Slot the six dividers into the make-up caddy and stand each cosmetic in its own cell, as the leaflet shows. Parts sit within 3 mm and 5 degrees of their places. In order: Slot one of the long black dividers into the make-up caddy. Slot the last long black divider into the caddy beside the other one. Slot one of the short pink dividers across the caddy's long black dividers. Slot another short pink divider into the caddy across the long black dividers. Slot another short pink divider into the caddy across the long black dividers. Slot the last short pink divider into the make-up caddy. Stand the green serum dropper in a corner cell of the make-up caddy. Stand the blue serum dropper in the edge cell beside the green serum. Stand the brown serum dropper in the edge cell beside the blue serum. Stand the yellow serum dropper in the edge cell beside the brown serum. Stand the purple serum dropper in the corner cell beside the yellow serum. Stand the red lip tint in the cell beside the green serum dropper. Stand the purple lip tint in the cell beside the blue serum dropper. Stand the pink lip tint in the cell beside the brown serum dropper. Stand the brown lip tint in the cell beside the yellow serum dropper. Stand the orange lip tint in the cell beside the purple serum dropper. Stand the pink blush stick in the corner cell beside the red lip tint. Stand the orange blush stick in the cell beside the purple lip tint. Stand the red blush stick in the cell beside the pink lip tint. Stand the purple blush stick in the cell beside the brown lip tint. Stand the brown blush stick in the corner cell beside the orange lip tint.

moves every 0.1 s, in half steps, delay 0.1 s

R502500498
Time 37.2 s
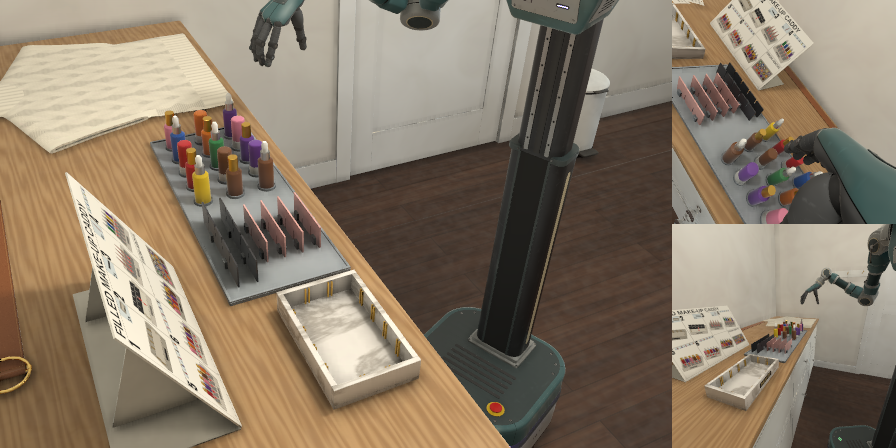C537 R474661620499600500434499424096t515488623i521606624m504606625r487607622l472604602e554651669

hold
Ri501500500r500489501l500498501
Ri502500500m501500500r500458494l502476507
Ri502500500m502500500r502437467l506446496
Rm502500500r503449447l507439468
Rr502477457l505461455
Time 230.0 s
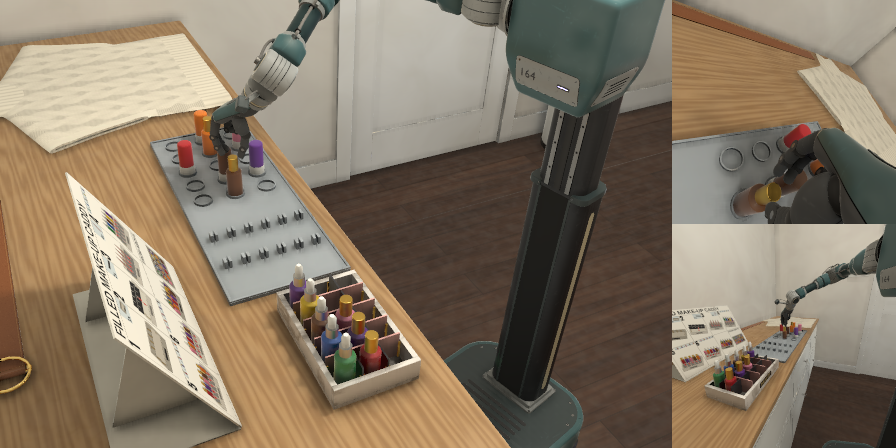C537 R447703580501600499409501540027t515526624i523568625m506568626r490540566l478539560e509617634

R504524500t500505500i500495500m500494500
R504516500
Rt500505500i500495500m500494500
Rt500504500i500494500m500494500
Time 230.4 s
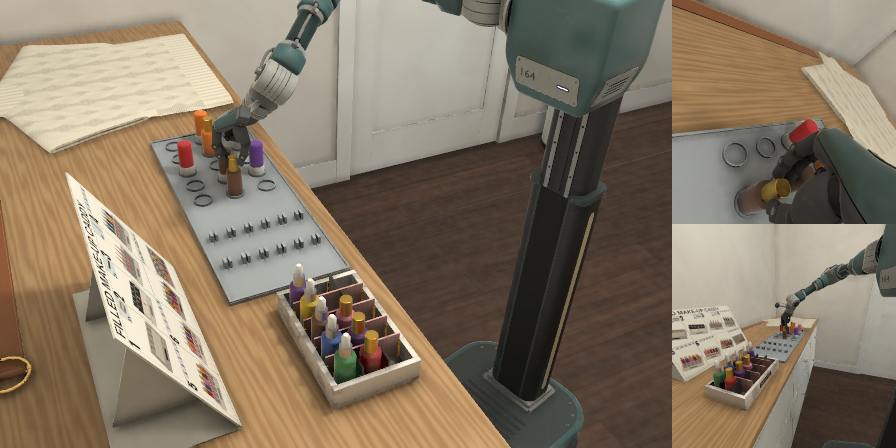C537 R447707580501600500408501540018t515530624i523563626m507562626r490540566l478539560e508617633

Rt500499500i500494500m500499500
Rt500503499i500498499m500498499
Rt501510497i499498498m500496497r500500498l501500498
R502496500r500500497
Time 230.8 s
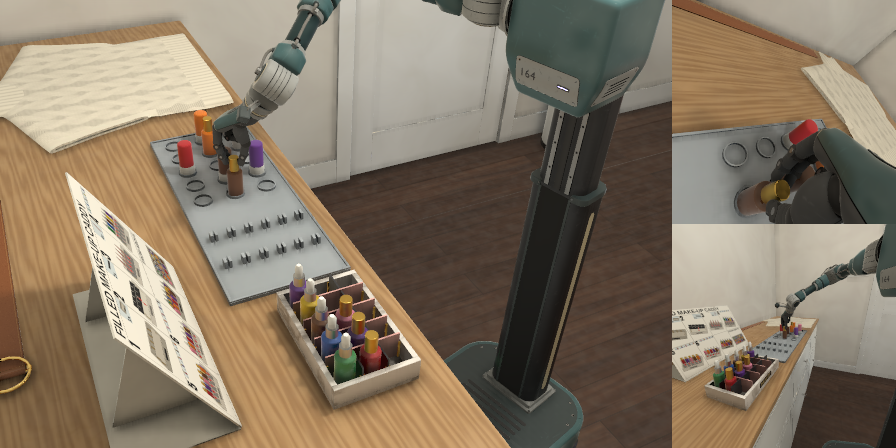C537 R447707580501600500408501540016t515530624i524561625m507561625r490540566l478539559e508617633

R504476498t501511497i499497499l501500497
R506452494i500496499m499495498r500500497
R516430476i500495499r500500497l501500498
R529424452t500510497l500500498
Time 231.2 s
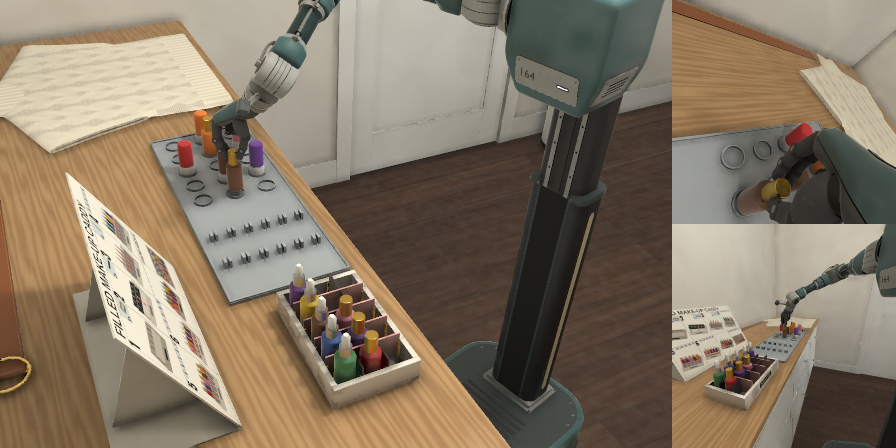C537 R448699579501600500408501540015t516531624i524562625m506561625r490540562l479539556e510616635

R541438427t501512497i499494498m500494498r500500497l500500498
R549458411t501513496i499493498m500493497l500500498
R556478403r500501497l500501498
R558488401l500501498
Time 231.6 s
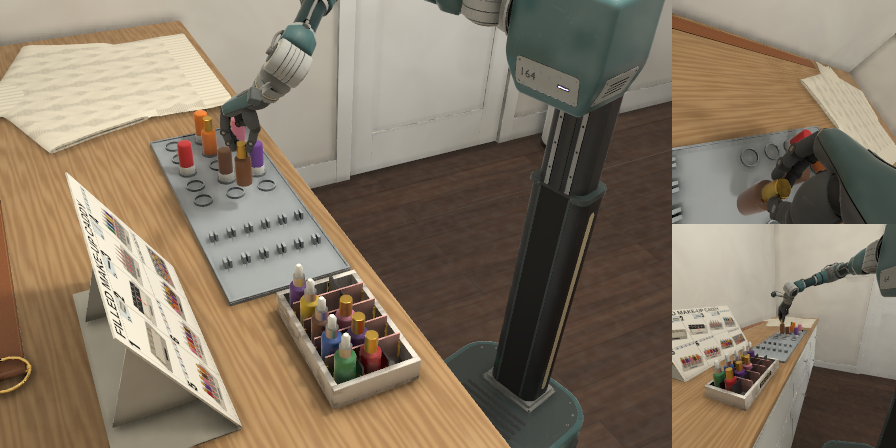C537 R457690562500600500408501540014t515532624i524561625m506560625r490540559l479540554e504615628

R558496401t501513496r500501498l500501498
R558496401
R558498401
R558498401r500501499l500501499
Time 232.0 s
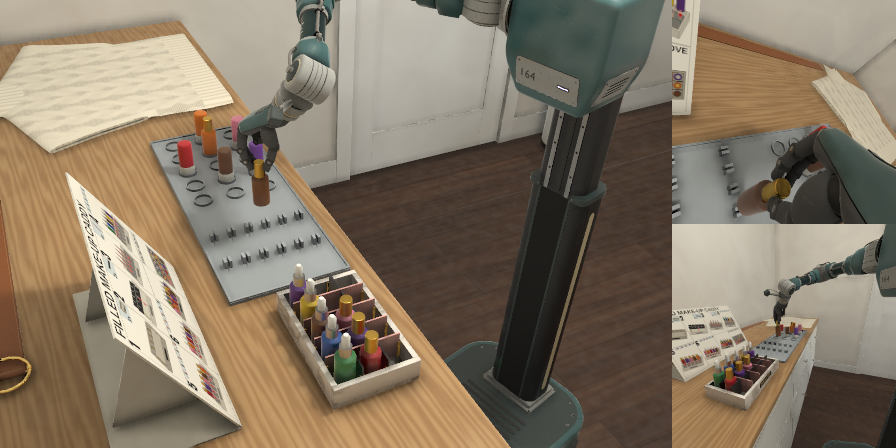C537 R468689542501600500408501540014t515532624i524561625m506560625r490541557l478541552e496616611

R558500401
R558498401
R558500401r499502499
R558498401498500500500
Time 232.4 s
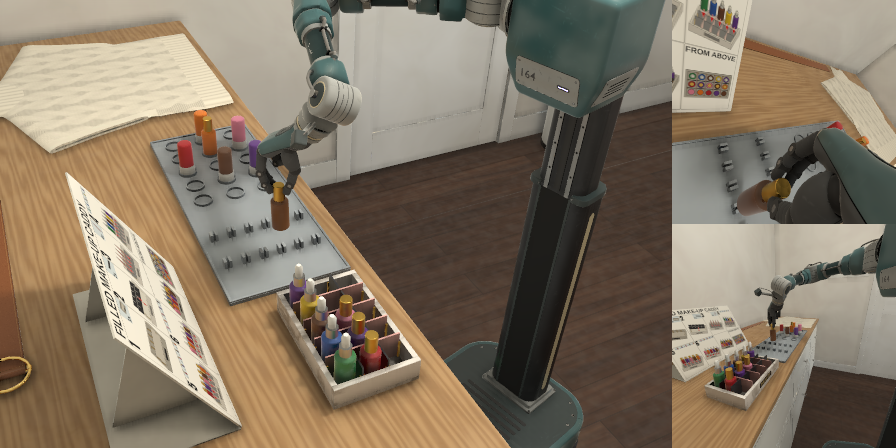C537 R479689522501600500408501540014t515532624i524561625m506560625r490542556l478542551e491619591

R558498401
R558498403e504452376
R558498403e512450376
R556494401e520474388
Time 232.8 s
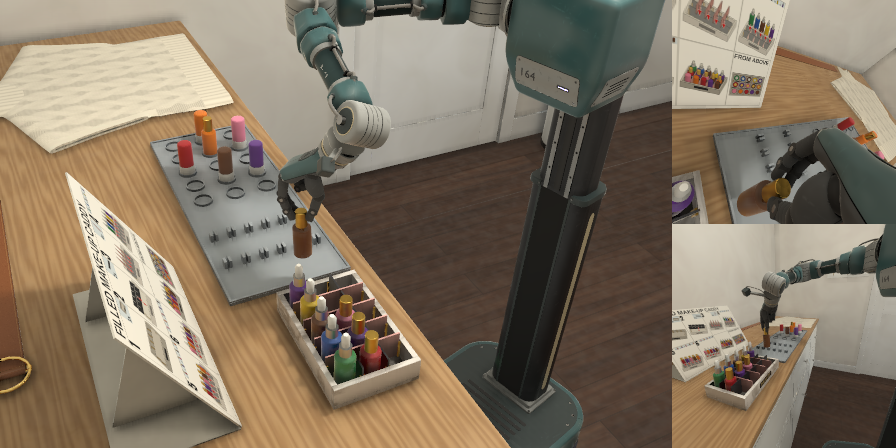C537 R490689502501600499408501540014t515532624i524561625m506560625r490543555l478542551e492614567

R560502403e528514396
R556498405e532510404
R547506421
R539512439
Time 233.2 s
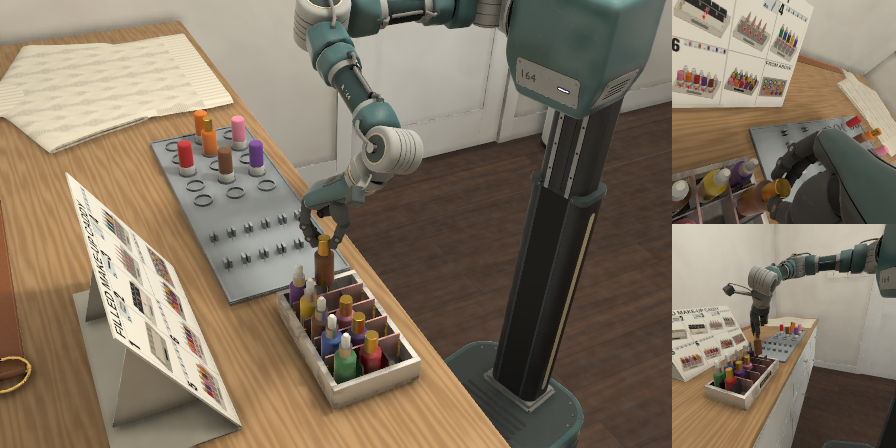C537 R500690483501600500408501540014t515532624i524561625m506560625r490543555l478542551e498617547

R523512466
Rt501509498i498495499m500496499
hold
R502498502
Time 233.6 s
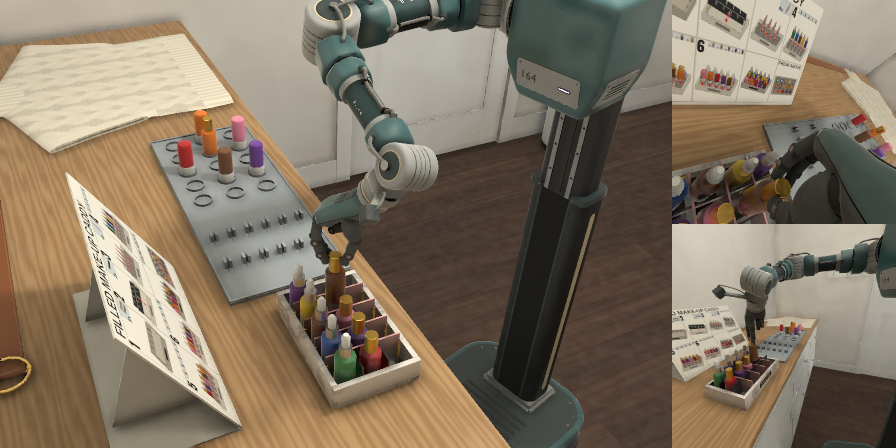C537 R503691479501600500408501540015t515531624i523562626m506561626r490543555l478542551e500619543

Ri499495498
R504500498
R504502498500500504500
R504506500
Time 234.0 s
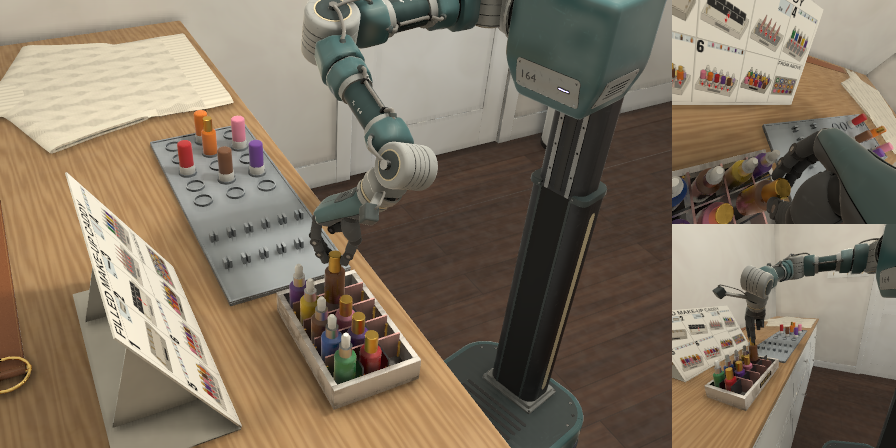C537 R503692479501600499408501540015t515531624i523562625m506561626r490543555l478542551e500619543

R504514500
R502524500500500502500
R502532500
R502540500
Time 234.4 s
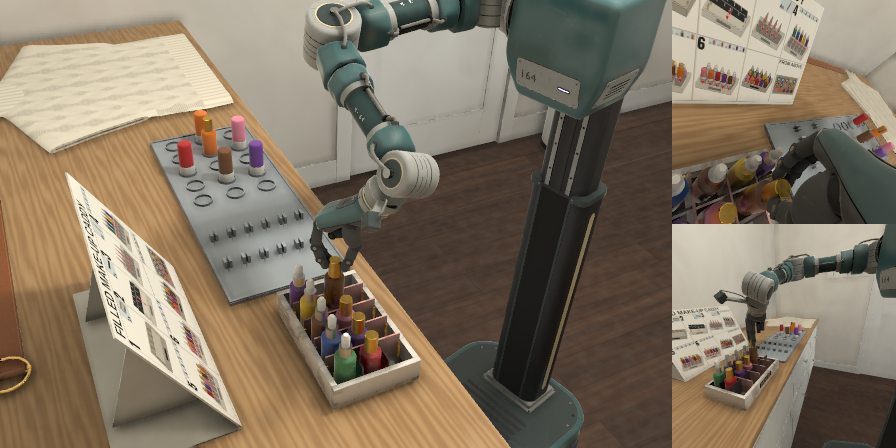C537 R503696479499600500408499540015t516531624i523562625m506561626r490543555l478542551e500621542

R502546500
R502544500e506520494
R502534500
R504522498
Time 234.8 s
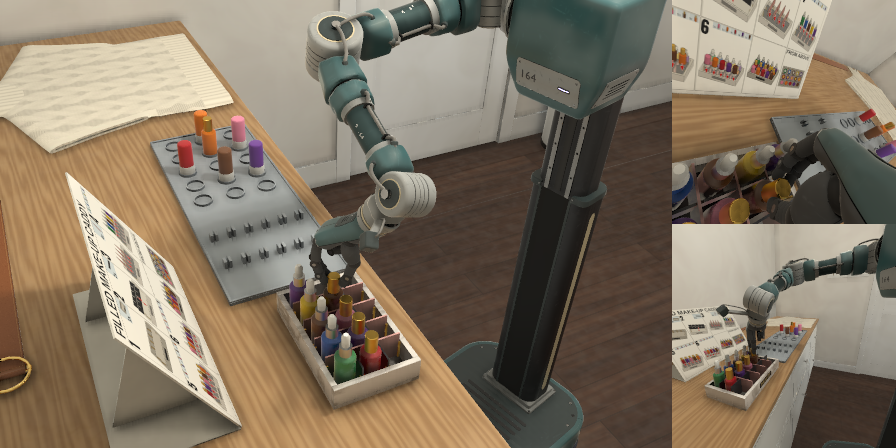C537 R503705479499600499408500540015t516531624i523562625m506561626r490543555l478542551e502626541

R504516500t500511497i499494498m500495498
hold
R502504500
hold
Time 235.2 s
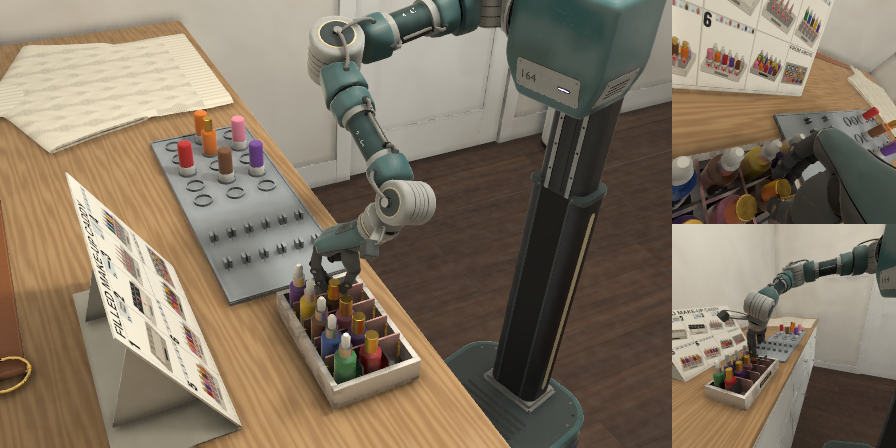C537 R503707479499600499408499540015t515531624i523562625m507561625r490543555l478542551e502627541

hold
Rt501512496i499494498
R504500502t501514496i499493498m499494498
R504496502
R504492502
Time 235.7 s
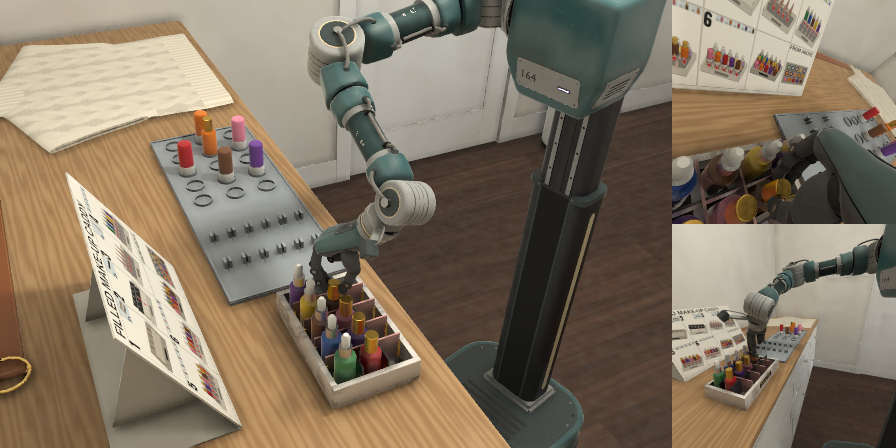C537 R503707479499600499408499540014t515532624i523562625m506561626r490543555l478542551e502627541

R504492500t501511497i499494498m500495498
R506494502t500508497
R506500502
R504502500i499495498m500496498
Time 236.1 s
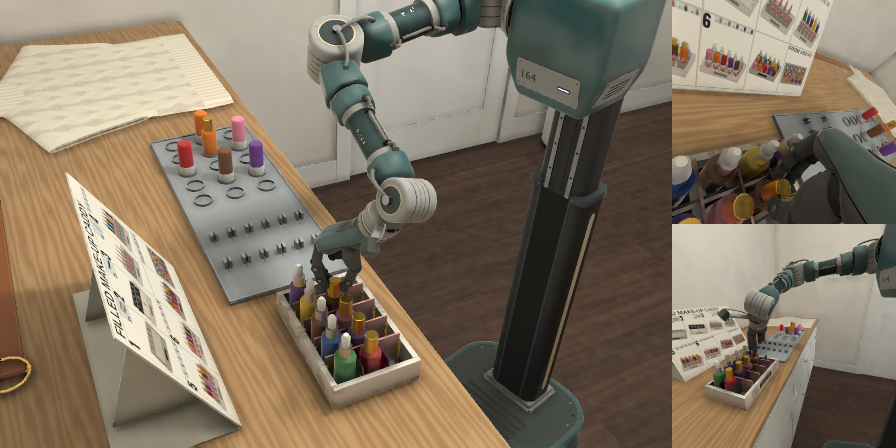C537 R503706479499600499408499540015t515531624i523561625m506560625r490543555l478542551e502627541

R502506500t501510498
R502506500
hold
hold
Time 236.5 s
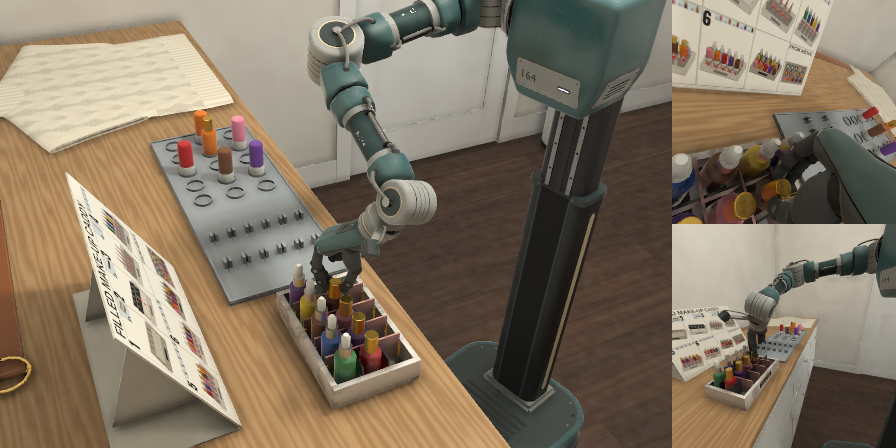C537 R503707479499600499408499540015t515531624i523562625m506561625r490543555l478542551e502627541

Rt500507498i500496499m500497499
Rt500502500i500499500m500499500
Rt500499500i500501500m500501500
Rt500499500m500501500
Rt500498500i500502500m500502500
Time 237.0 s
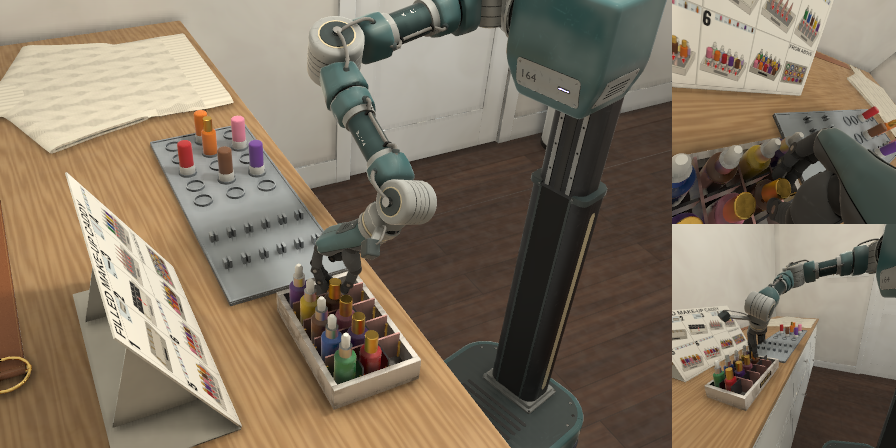C537 R503707479499600499408500540018t515530624i523563625m506562625r490543555l478542551e502627541

Rt500498500i500503500m500503500
Rt500497500i500503500m500503500
hold
Rm500503500r500498502l500499502
Rr500499504l500499503
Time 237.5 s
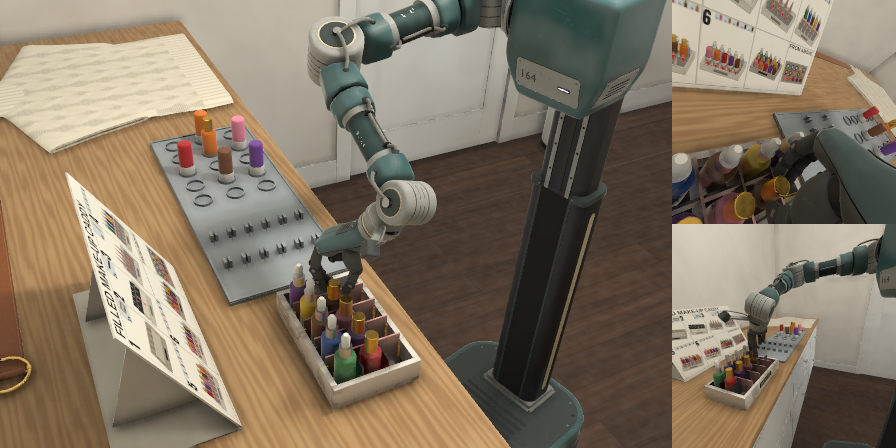C537 R503707479499600499408499540024t515527624i523566625m506565626r490543556l478542551e502628541

Rr500498507l501498506
Rl501499504
Ri500501500l500500503
Rr500500502l500500502
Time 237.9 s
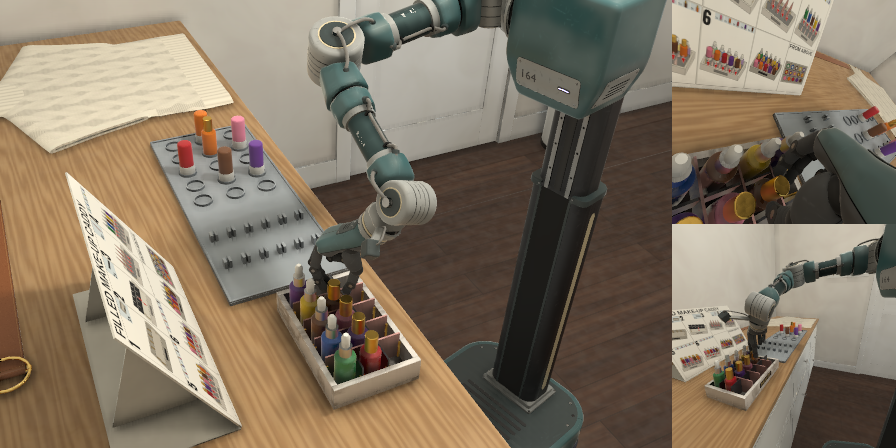C537 R503707479499600499408499540025t515527624i523567625m506567625r490541563l478540557e502628541

Rr500500502
Rr500500502
R502484500r500500502l501500501
R502456500
R494434516e484456520
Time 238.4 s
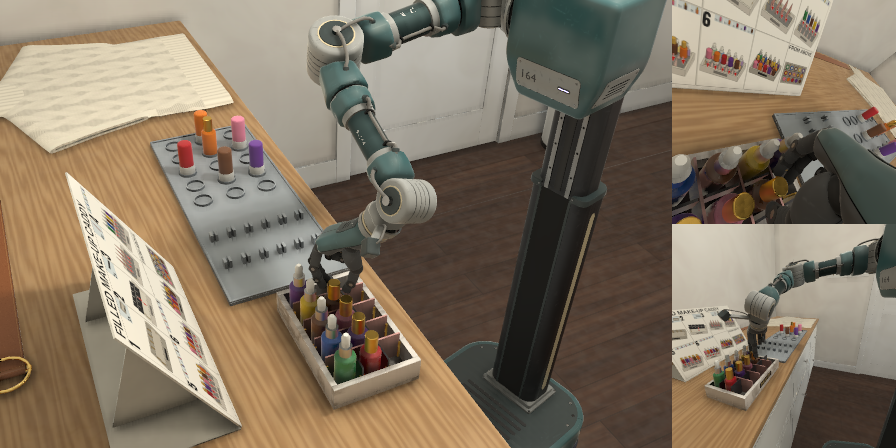C537 R503704479499600499408499540026t515527624i523567625m506567625r490541565l479540559e501626541

R479428544l500499501
R463440573
R453462591
R450484599
